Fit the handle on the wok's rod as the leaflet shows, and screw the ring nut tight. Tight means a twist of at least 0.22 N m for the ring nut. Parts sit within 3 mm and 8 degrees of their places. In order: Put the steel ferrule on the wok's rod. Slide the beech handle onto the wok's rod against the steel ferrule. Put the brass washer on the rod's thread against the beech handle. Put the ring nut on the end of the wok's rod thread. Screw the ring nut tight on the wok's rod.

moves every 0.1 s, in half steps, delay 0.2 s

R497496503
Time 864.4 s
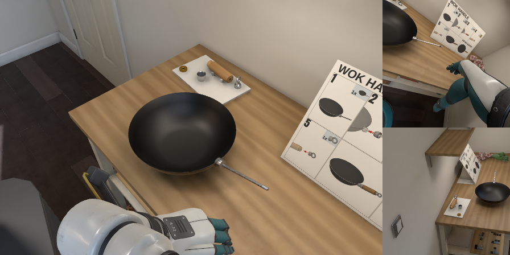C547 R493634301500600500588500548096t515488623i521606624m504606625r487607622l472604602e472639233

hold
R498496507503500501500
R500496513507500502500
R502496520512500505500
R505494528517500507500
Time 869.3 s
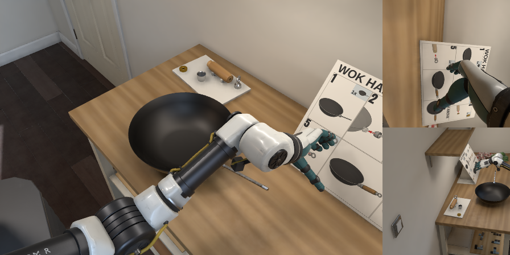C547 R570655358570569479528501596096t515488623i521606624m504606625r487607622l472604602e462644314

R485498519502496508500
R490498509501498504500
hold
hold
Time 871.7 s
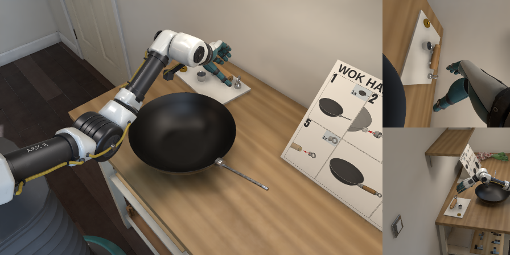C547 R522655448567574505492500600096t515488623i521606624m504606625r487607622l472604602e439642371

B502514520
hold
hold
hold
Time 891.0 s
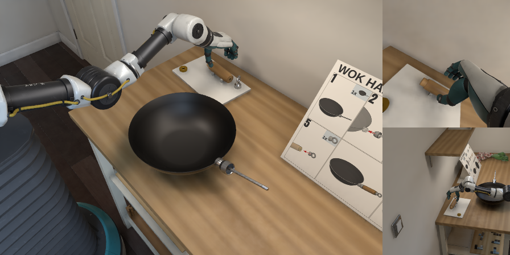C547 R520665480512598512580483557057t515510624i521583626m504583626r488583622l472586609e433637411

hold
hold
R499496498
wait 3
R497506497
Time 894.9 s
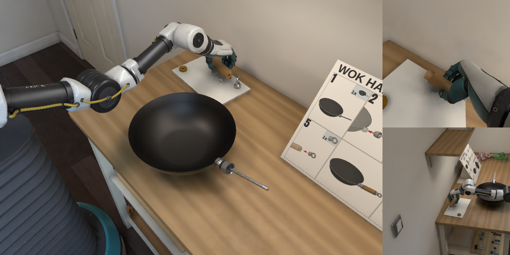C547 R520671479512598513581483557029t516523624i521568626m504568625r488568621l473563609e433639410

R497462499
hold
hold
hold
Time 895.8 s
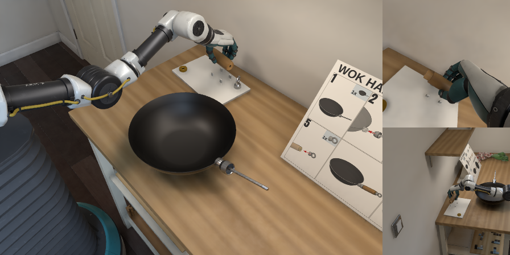C547 R521662479512598513581483557029t516523624i521568626m504568625r488568622l473563609e434636410

R497424499
R497428499
R496450499
R496472499
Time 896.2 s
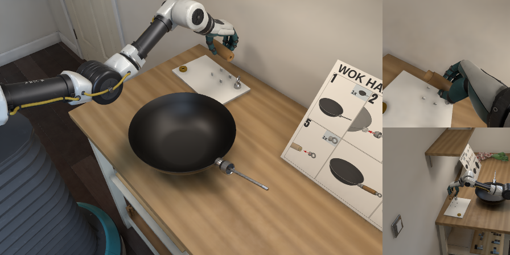C547 R521652479512598513581482557029t516523624i521568626m504568625r488568622l473563609e435633412

hold
hold
hold
hold
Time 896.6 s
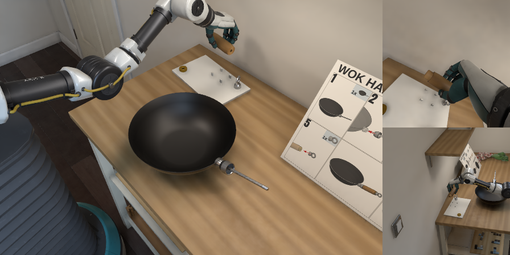C547 R520648479512598513581483557029t516523624i521568626m504568625r488568622l473563609e435630413

B500499496
B500495483
B500489464
B499483448
B499480437
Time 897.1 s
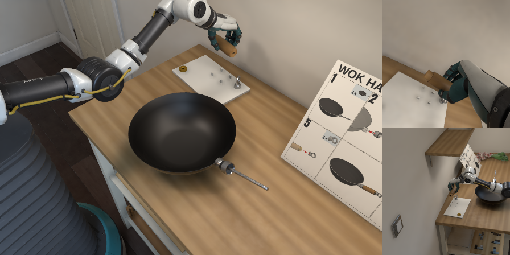C547 R524647474513598512582483554029t516523624i521568626m504568625r488568622l473563609e436630410

B498479434
B498480437
B499483447
B500488462
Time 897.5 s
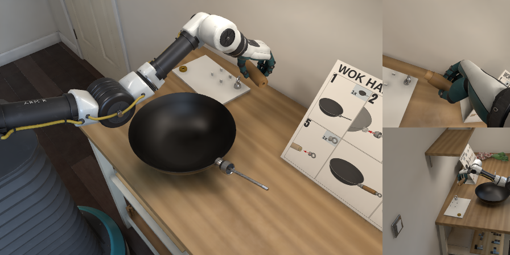C547 R544648433514598510591483539029t516523624i521568626m504568625r488568622l473563609e446630389

B500494482
hold
hold
hold
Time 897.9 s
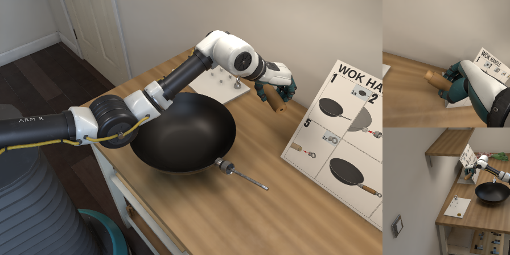C547 R551648412515598509594483531029t516523624i521568626m504568625r488568622l473563609e450630374

hold
hold
Rt500525493m500493498r500497499
hold
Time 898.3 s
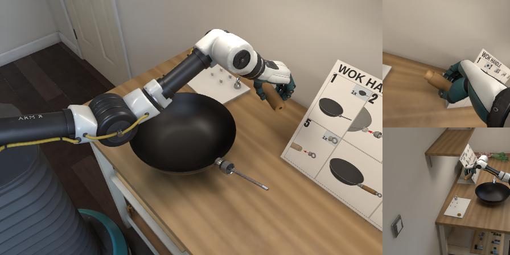C547 R551647413515598509594483531029t516523624i521568626m504568625r488568622l473563609e450630374

hold
R499498484498500501500
R504502461496498501500
R510508421492496501500t500524493i499487496
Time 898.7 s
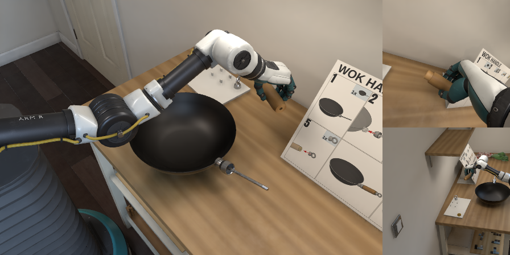C547 R551648413515598509594483531029t516523624i521568626m504568626r488568622l473563609e450630374

R514514393490492501500
R517516369488490502500
R515512363488490502500
R512508360486488502500t500525492m500493498
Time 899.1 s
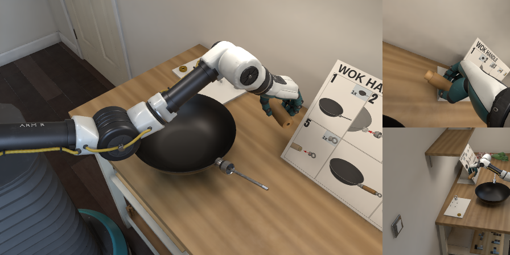C547 R554650397514599504593485535029t515523624i521568626m504568626r487568622l473563609e452633366

R506502362485486500500
R501496359483484499500
R497490358481482500500t501526492i500486496
R490482358480480498500
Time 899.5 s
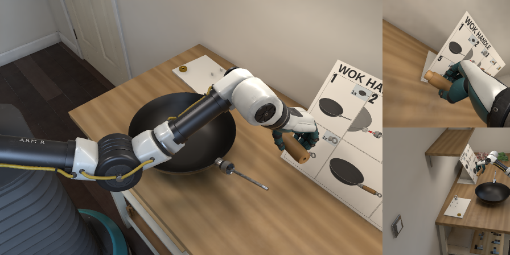C547 R556653370514599496589490543029t515523624i521568626m504568626r487568622l473563609e456636349

R485474362480476498500
R479468368479474498500
R475464382479476498500
R471472417482480497500
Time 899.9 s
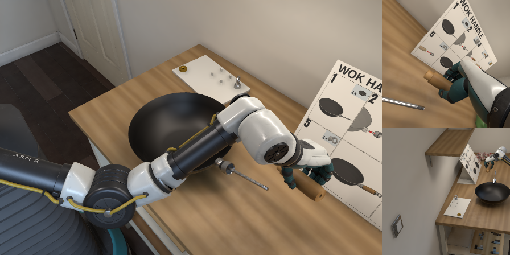C547 R555651346516598486583494555029t515524624i521568626m504568626r487568622l473563609e456636329

R470482453489486497500
R477494486
R484498501498498501500
R490500507
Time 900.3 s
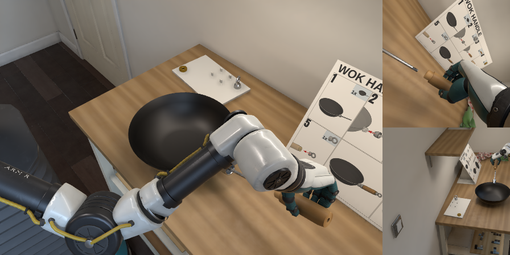C547 R551646328520595477574500567029t515524624i521568626m504568626r487568622l473563609e454634313

hold
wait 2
R493498504
R488500508499500498500
R485502513
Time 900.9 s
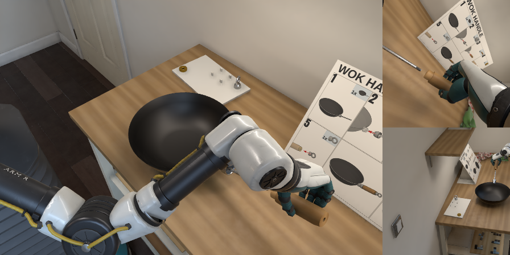C547 R549646328520595477574501567029t515524624i521568626m504568626r487568622l473563609e453635311

R485502513497500497500
R485502513
R486502515
R478506522
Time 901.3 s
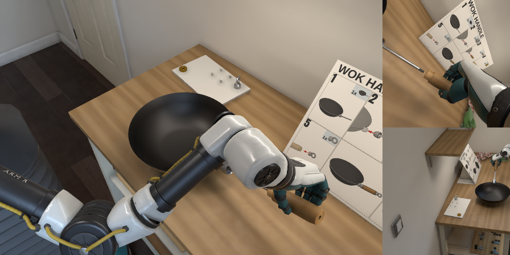C547 R548647330521595476574500567029t515524624i521568626m504568626r487568622l473563609e451637310

R467512536
R456518548
R451520556
R447524559
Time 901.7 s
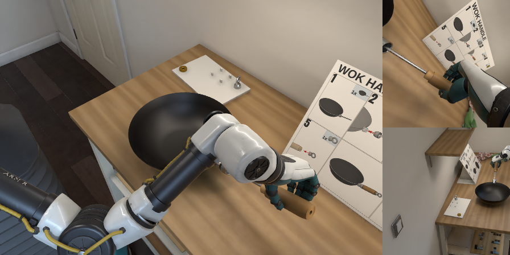C547 R544650334521594475574501567029t515524624i521568626m504568626r487568622l473563609e449640309

R447524559
R449524556
R450522554
R460518544
